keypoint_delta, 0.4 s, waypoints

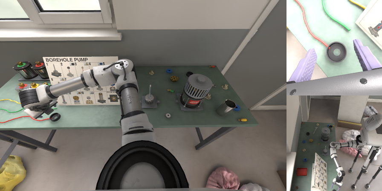R -529 512 312, -48 83 27, 49 0 87, 68. Base. Camera 596, 0 78 63, 100 0 0

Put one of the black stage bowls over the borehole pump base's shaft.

R496561500
